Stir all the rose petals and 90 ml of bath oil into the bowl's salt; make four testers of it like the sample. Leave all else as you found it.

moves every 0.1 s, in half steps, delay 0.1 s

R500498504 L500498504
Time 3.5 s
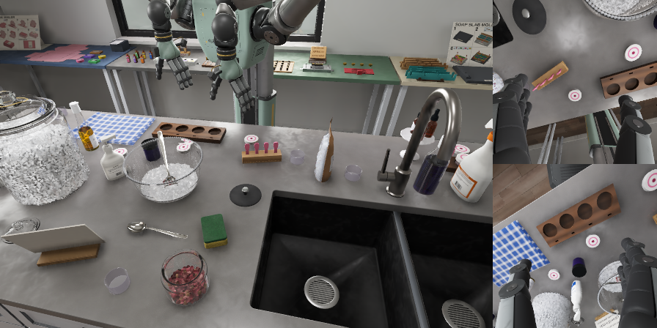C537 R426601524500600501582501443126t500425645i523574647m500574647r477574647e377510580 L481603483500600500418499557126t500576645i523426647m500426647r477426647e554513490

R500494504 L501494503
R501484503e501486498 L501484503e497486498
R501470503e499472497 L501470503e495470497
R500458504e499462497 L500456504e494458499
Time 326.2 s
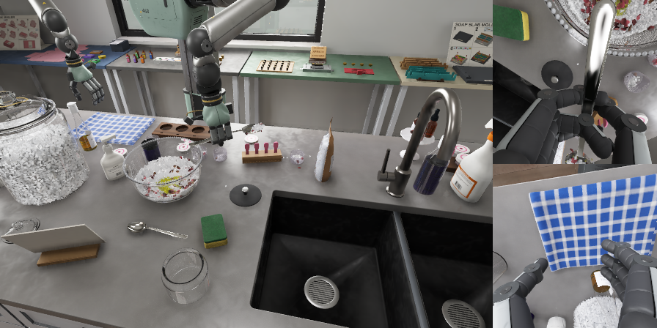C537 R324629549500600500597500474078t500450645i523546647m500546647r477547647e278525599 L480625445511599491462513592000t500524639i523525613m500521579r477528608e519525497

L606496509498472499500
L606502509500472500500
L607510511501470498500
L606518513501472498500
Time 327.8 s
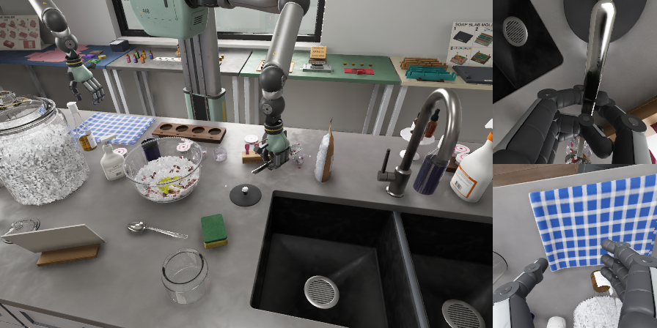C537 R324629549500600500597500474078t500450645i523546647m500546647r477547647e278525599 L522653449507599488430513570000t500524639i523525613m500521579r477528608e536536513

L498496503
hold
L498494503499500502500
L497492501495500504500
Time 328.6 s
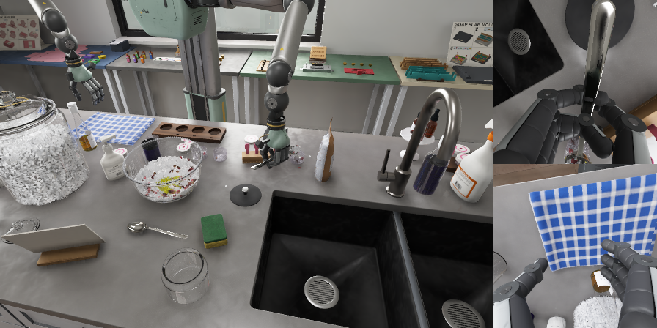C537 R324629549500600500597500474078t500450645i523546647m500546647r477547647e278525599 L520649448494597476428513568000t500524639i523525613m500521579r477528608e543536524

L500468507476500525500e533492566
L504466509476500525500e529494573
L506462510475500527500
L509462512475500527500
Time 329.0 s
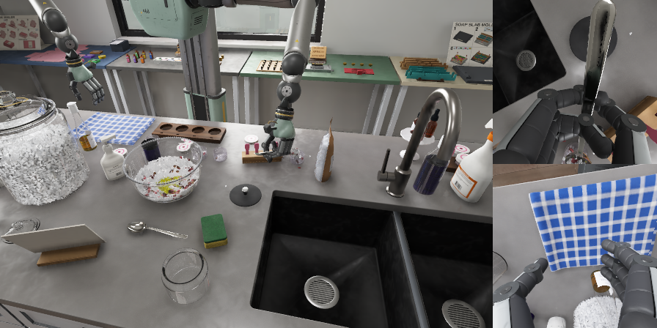C537 R324629549500600500597500474078t500450645i523546647m500546647r477547647e279526599 L521642449477588458426512566000t500524639i523525613m500521579r477528608e550535541

L510462515475500527500
L513462517475500527500
L515462518473500526500
L517464519476500525500
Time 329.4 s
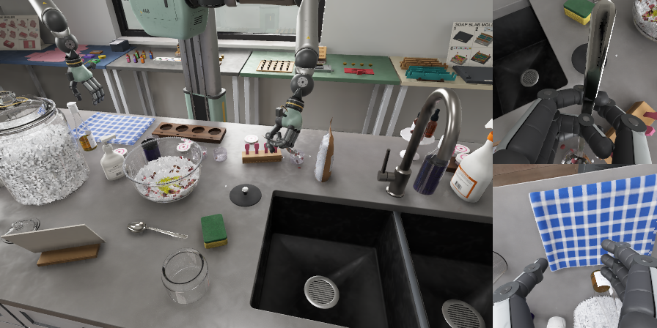C537 R324629549500600500597500474078t500450645i523546647m500546647r477547647e279526599 L524634452461572442423510564000t500524639i523525613m500521579r477528608e553536556

L518464520475500527500
L520468521475500527500
L523470525473500526500
L524470526473500526500
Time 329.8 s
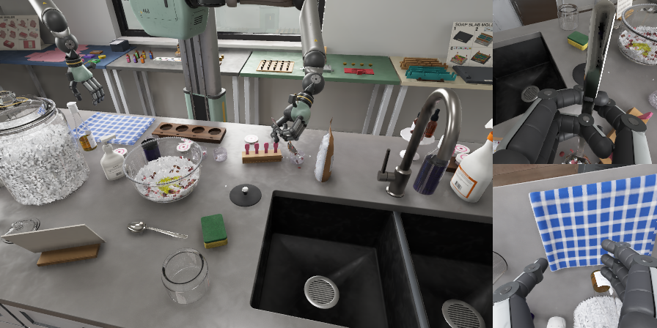C537 R324629549500600500597500474078t500450645i523546647m500546647r477547647e279526599 L528626456449550430422507562000t500524639i523525613m500521579r477528608e553542568

L524474526476500525500
L524478526477500524500
L520482521482500519500
L514488515487500514500
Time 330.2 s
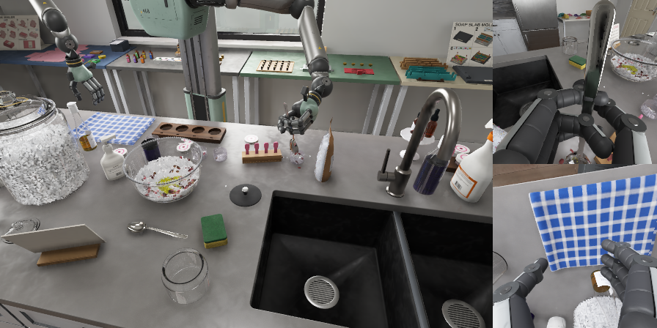C537 R324629549500600500597500474078t500450645i523546647m500546647r477547647e279526599 L533621462442529424421504561000t500524639i523525613m500521579r477528608e551551576

L507492508493500508500
L501496505496498502500
hold
hold
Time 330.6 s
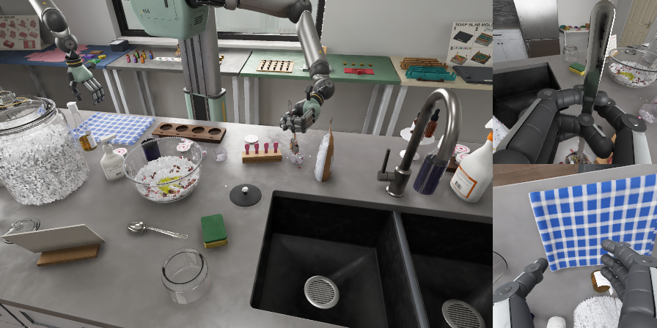C537 R324629549500600500597500474078t500450645i523546647m500546647r477547647e279526599 L534621462442524422421503561000t500524639i523525613m500521579r477528608e550554578

hold
hold
hold
hold
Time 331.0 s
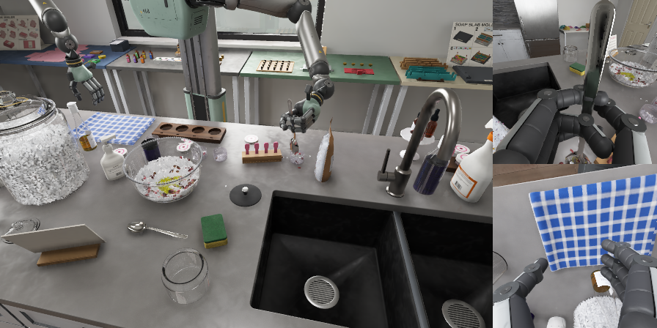C537 R324629549500600500597500474078t500450645i523546647m500546647r477547647e279526599 L534621462442524422421503561000t500524639i523525613m500521579r477528608e550554578

hold
hold
L498488503
L498476503
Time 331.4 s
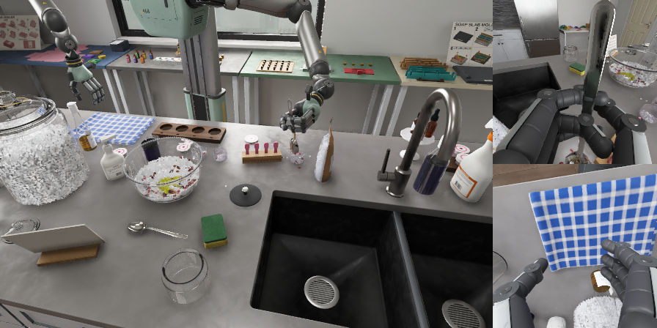C537 R324629549500600500597500474078t500450645i523546647m500546647r477547647e279526599 L534620462442524422421503561000t500524639i523525613m500521579r477528608e550553578

L500460504
L498442503500502500500
L494422506500512500500
L490406506500522500500
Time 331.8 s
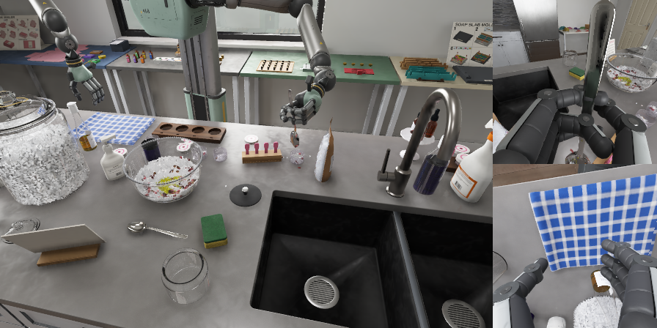C537 R324629549500600500597500474078t500450645i523546647m500546647r477547647e279526599 L534608463439524425423503563000t500524639i523525613m500521579r477528608e551546581

L483402506500526500500
L473412503499526502500
L440446492499524502500
L410480484500520500500
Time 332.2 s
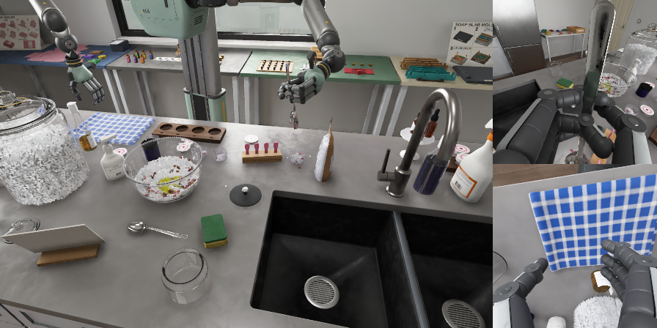C537 R324629549500600500597500474078t500450645i523546647m500546647r477547647e279526599 L526591463426524437436503577000t500524639i523525613m500521579r477528608e553536577

L395494481500518500500
L391496480500518500500
L393498481500518500500
L394496482500518500500
